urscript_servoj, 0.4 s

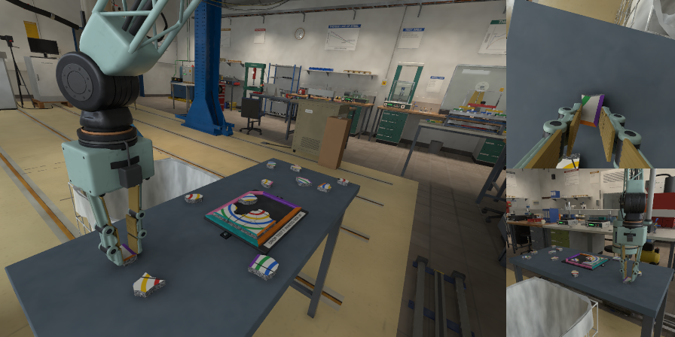R joints -26 59 80 0 41 18, 862 399 885, 0 0 -100, 14 -99 0, 31. Torso joints 223. Camera 423 563 1258, 54 -75 -37, -78 -62 9
servoj([-0.4478, 1.0281, 1.3942, -0.0035, 0.7200, 0.3105])
rq_move(211)
set_torso([0.223])

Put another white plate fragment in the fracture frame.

servoj([-0.4478, 1.0202, 1.3969, -0.0034, 0.7249, 0.3102])
rq_move(255)
